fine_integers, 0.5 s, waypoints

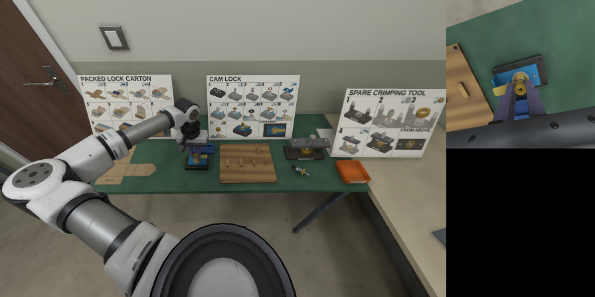R 685 114 77, 0 0 -100, 5 100 0, 19. Base. Head 0 50. Camera 247 0 633, 64 0 -77, 0 -100 0
68479,11445,7690,-735,-31366,-12,1872,0,0,0,-16,8719

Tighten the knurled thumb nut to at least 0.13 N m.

68378,11445,7690,-747,-31365,-15,3366,6,0,0,-22,8716
